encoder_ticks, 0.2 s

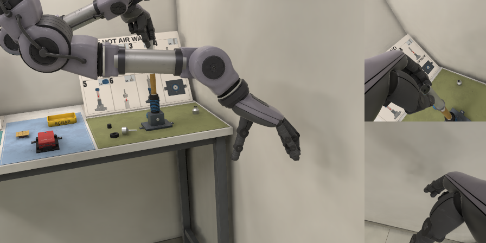R joints 21 -12 62 -16 -46 8, 601 -164 114, 0 0 -100, 100 0 0, 96, tips 15 -12 123, 26 105 124, 5 106 125, -16 106 122, -40 102 103. L joints -13 15 124 -25 -93 79, 365 426 281, 20 3 -98, -26 -96 -9, 14, tips 15 -32 125, 22 -62 125, 5 -60 125, -12 -42 56, -28 -40 51. Torso joints 654. Base. Camera 412 -1050 477, 3 95 -30, 100 -5 -7
2287,1913,2748,1868,1522,2137,96,15,-12,123,26,105,124,5,106,125,-16,106,122,-40,102,103,1899,2220,3463,1765,990,2944,14,15,-32,125,22,-62,125,5,-60,125,-12,-42,56,-28,-40,51,654,0,0,2048

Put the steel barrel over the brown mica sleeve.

2287,1913,2748,1867,1522,2137,96,15,-12,123,26,105,124,5,106,125,-16,106,122,-40,102,103,1900,2221,3458,1770,990,2945,0,16,-43,121,21,-56,123,5,-55,124,-12,-42,56,-27,-39,51,654,0,0,2048
